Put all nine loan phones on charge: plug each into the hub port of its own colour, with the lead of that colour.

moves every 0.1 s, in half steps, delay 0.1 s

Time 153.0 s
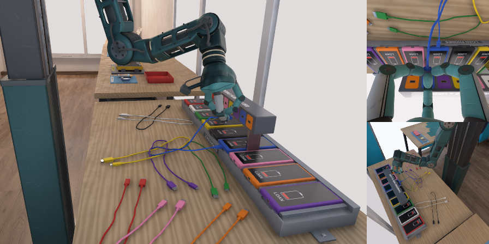C521 R539561433534594508525483595008t500483637i515508637m498501630e463521466

hold
hold
hold
hold
R510502505502500495500
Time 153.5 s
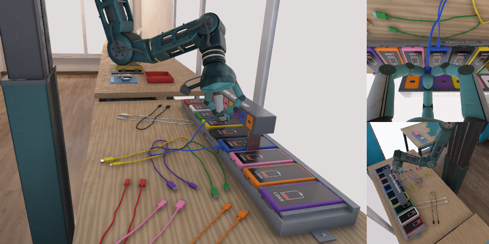C521 R538561433534594508525483595008t500482637i515508637m498501630e463521466

R522502507505500490500
R528502507505500490500
R528500507
R523500507501500497500
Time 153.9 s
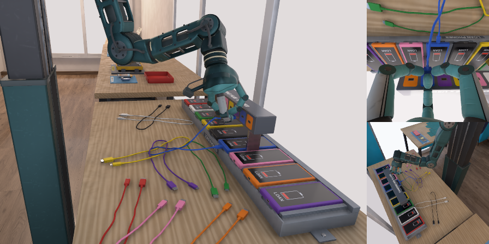C521 R543561435539591511524479595008t500482637i515508637m498501630e465521466

R518500504t500511492i484492487m500500499
R514502504t500514490i481490484m499501501
Rt500516489i479488481m499501503
Rt500518486i477487477m499500503
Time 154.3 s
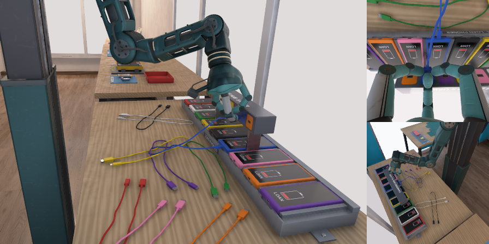C521 R545561435540591511524478595008t500482637i515508637m503498624e466521466

Rt500519484i475486474m501500502
Rt500521482i473484471m502499500
Rm501499501
Rm500500502
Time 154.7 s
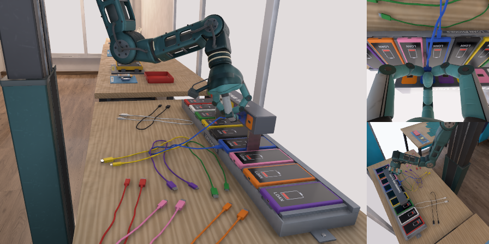C521 R545561435540591511524478595010t500483637i515508637m505497625e466521466

Ri474484471m498501503
hold
R505500502502500493500i474483471
R503500501504500486500i474483470m497502503
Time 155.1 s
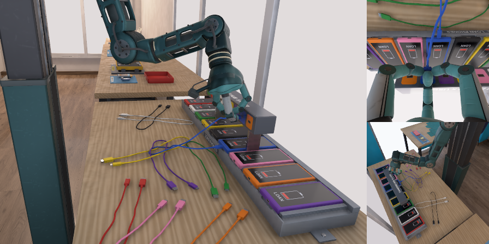C521 R545561435541590511524477594010t500483637i515508637m505497626e465521466

R503500501505500483500t500521481i474483470
R503498501504500486500i474483470m499501502
R505496502i474483470
Rt500521482i474484471m506496490
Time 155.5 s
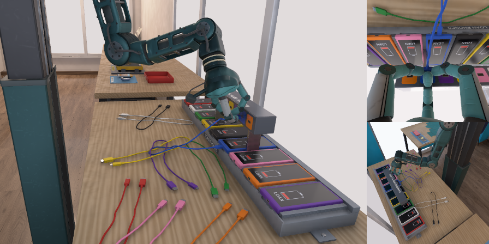C521 R545561435549586513522473594009t500483637i515508637m503498628e461522467

Ri474484471
Ri474483471m505497492
Ri474483471m500500501
hold
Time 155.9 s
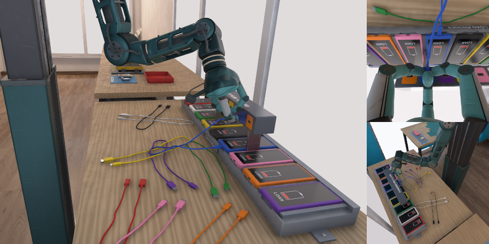C521 R545561435549586513522473594013t500483637i515508637m509495619e461522467

hold
R509496501
R510494503
R512492504
R514494504i474484471m500500499
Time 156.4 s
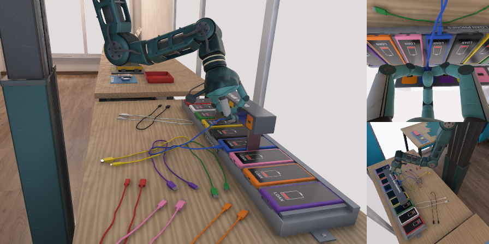C521 R546561436549586513522473594012t500483637i515508637m508496622e461522467

R513496502i474484472
R513498502
hold
hold
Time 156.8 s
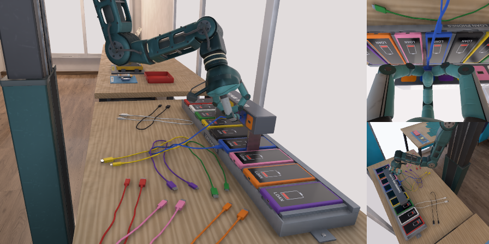C521 R546561436549586513522473594012t500483637i515508637m508496621e462522466

Rt500522480i472482468m501499500
R513502500t500523478i471482465m502499498
Rt500524478i470482465m503498498
R513504500i471482466m502499498
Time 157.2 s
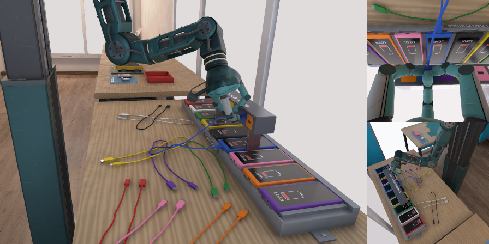C521 R546561436549586513522473594013t500483637i515509637m509495620e462522466

hold
R511504502m500500501
hold
hold
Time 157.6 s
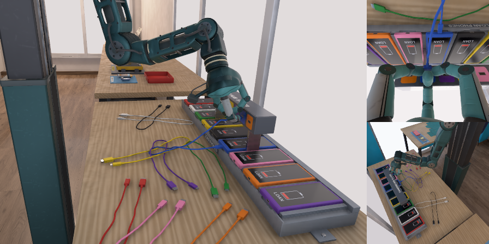C521 R547561436549586513522473594014t500483637i515509637m510494620e462522467

R509504501
R507504502
R506506500
R504506501
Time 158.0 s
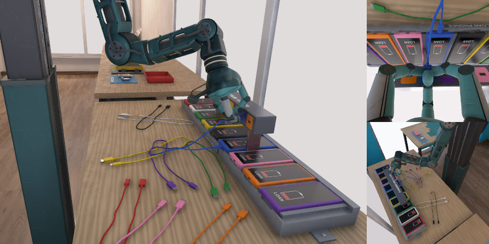C521 R547562436549586513522473594014t500483637i515509637m510494620e462522467

hold
Ri471482466m498501502
hold
hold
R503498501
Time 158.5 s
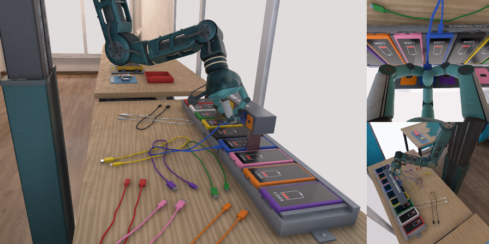C521 R547562436549586513522473594014t500483637i515508637m510494621e462522467

R500496500
hold
R500496500m502499497
R496496499t500524476i471482465m500500499
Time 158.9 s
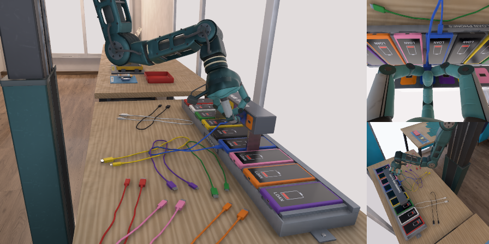C521 R546562436549586513522473594013t500483638i514508637m509495622e461522467

R490498497t500524477i471482466m502499497
R483498495
R482498496t500523478i473483470m499500501
R487498498t500520481i476485475m495503505
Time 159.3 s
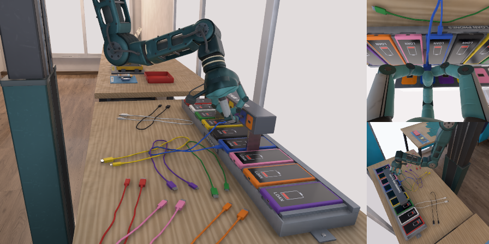C521 R544562435549586513522473594014t500483638i514508637m510494619e459523467

Rt500517485i480487481m492505508
Rt500514488i483489485m490506509
Ri484490486
R500498500t500513489i486491488m495503503
